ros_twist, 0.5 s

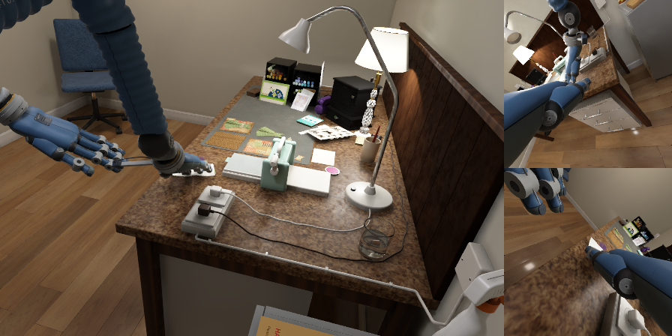R 700 -431 749, 1 -22 -98, 99 16 -3, 45, tips 92 165 118, 46 228 155, 7 244 163, -31 231 155. L 616 -83 828, 18 6 -98, -40 92 -2, 45, tips 92 -165 118, 47 -229 155, 8 -245 162, -30 -231 155. Camera -139 -806 1428, 85 17 -51, 24 -97 8

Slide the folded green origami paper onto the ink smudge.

right_twist: {linear: {x: 0.016, y: 0.015, z: -0.001}, angular: {x: 0.00, y: 0.00, z: -0.09}}
right_gripper: {position: 0.047}
right_thumb: {thumb_x: 0.000, thumb_y: 0.000, thumb_z: 0.000}
right_index: {index_x: 0.003, index_y: 0.002, index_z: -0.006}
right_middle: {middle_x: 0.000, middle_y: 0.000, middle_z: 0.000}
right_ring: {ring_x: 0.000, ring_y: 0.000, ring_z: 0.000}
left_twist: {linear: {x: 0.000, y: 0.000, z: 0.000}, angular: {x: 0.00, y: 0.00, z: 0.00}}
left_gripper: {position: 0.045}
left_thumb: {thumb_x: 0.000, thumb_y: 0.000, thumb_z: 0.000}
left_index: {index_x: 0.000, index_y: 0.000, index_z: 0.000}
left_middle: {middle_x: 0.000, middle_y: 0.000, middle_z: 0.000}
left_ring: {ring_x: 0.000, ring_y: 0.000, ring_z: 0.000}
